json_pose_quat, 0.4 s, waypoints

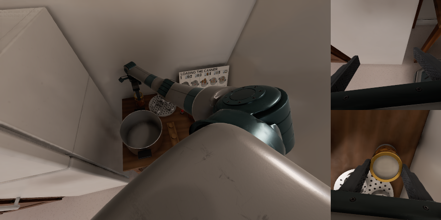R 727 -354 879, -1 0 -100, 88 -48 -1, 71. L 314 374 920, 61 -27 -74, -40 -92 0, 128. Base. Head -44 56. Camera 102 -50 1636, 40 -39 -83, -70 -71 0
{"right": {"position": [0.727, -0.354, 0.879], "rotation": [0.001, -0.859, -0.511, 0.004], "gripper": 0.071}, "left": {"position": [0.314, 0.374, 0.920], "rotation": [0.072, 0.914, -0.192, 0.350], "gripper": 0.128}, "base": [0.000, 0.000, 0.000], "head": [-0.775, 0.974]}

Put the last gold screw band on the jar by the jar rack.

{"right": {"position": [0.728, -0.353, 0.874], "rotation": [0.000, -0.964, -0.264, -0.001], "gripper": 0.061}, "left": {"position": [0.315, 0.374, 0.920]}}
